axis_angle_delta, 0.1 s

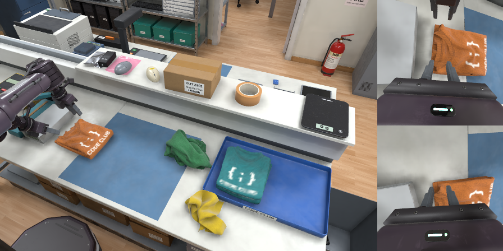R 543 -20 75, 17 -24 -96, -5 -97 23, 31. L 394 -14 77, 56 -22 -80, -6 -97 23, 31. Base. Camera -117 -942 975, 64 29 -72, 40 -92 -1

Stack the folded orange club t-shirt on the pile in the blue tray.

right position: 0.0 -0.1 1.6; rotation: 1.00 0.00 0.00 3.9; gripper: 3.4
left position: 0.0 -0.1 1.5; rotation: 1.00 -0.01 0.00 3.8; gripper: 3.4
base: 0.0 0.0 0.0
